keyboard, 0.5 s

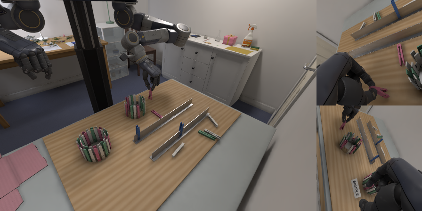R -368 223 422, 0 100 0, 100 0 6, 14, tips 15 26 124, 15 68 125, 7 44 74, -10 41 66, -21 39 59. L -20 381 629, 0 100 0, -92 0 40, 0, tips 15 -37 123, 17 -52 125, 6 -44 70, -10 -40 62, -21 -39 56. Base. Camera 473, 3 61 79, 100 -4 0

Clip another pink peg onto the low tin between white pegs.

L> a6 r64 s5 e13 middle 0 0 -4 ring 0 -1 -3 little -1 -1 -3
